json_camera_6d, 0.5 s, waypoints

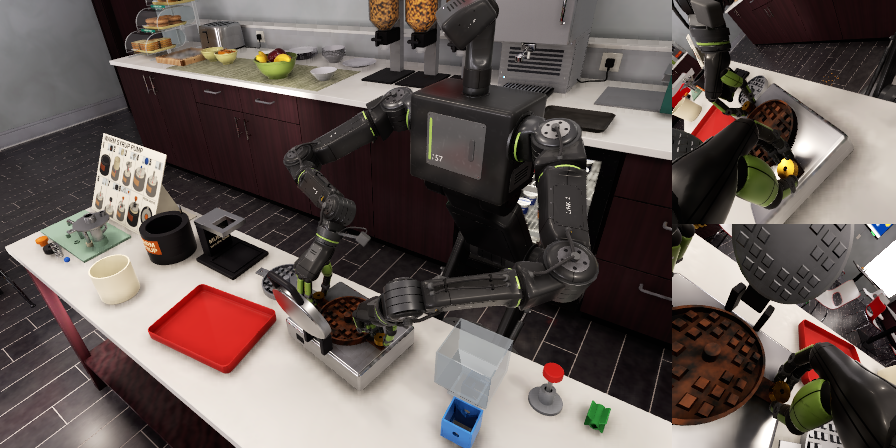R -44 179 1103, 8 83 55, -75 41 -52, 18, tips 15 30 124, 24 64 125, 6 61 123, -10 43 56, -22 41 51. L 100 246 967, 9 84 54, 49 43 -76, 18, tips 15 -32 124, 24 -63 124, 6 -66 125, -10 -43 56, -22 -42 51. Base. Camera 1626, -8 -83 -54
{"right": {"position": [-0.044, 0.179, 1.103], "rotation": [0.660, 0.365, -0.657, -0.747, 0.415, -0.520], "gripper": 0.018, "thumb": [0.015, 0.030, 0.124], "index": [0.024, 0.064, 0.125], "middle": [0.006, 0.061, 0.123], "ring": [-0.010, 0.043, 0.056], "little": [-0.022, 0.041, 0.051]}, "left": {"position": [0.100, 0.246, 0.967], "rotation": [0.867, -0.334, 0.370, 0.490, 0.429, -0.759], "gripper": 0.018, "thumb": [0.015, -0.032, 0.124], "index": [0.024, -0.063, 0.124], "middle": [0.006, -0.066, 0.125], "ring": [-0.010, -0.043, 0.056], "little": [-0.022, -0.042, 0.051]}, "base": [0.000, 0.000, 0.000]}

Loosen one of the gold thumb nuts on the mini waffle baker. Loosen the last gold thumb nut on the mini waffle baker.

{"right": {"position": [-0.046, 0.177, 1.100], "rotation": [0.996, -0.068, -0.051, -0.006, 0.543, -0.840], "gripper": 0.003, "thumb": [0.018, 0.053, 0.116], "index": [0.022, 0.053, 0.121], "middle": [0.006, 0.053, 0.121], "ring": [-0.011, 0.042, 0.056], "little": [-0.021, 0.041, 0.051]}, "left": {"position": [0.098, 0.246, 0.969], "rotation": [0.222, -0.543, 0.810, 0.970, 0.044, -0.237], "gripper": 0.003, "thumb": [0.015, -0.053, 0.116], "index": [0.022, -0.055, 0.122], "middle": [0.006, -0.054, 0.120], "ring": [-0.010, -0.044, 0.056], "little": [-0.021, -0.041, 0.052]}, "base": [0.000, 0.000, 0.000]}
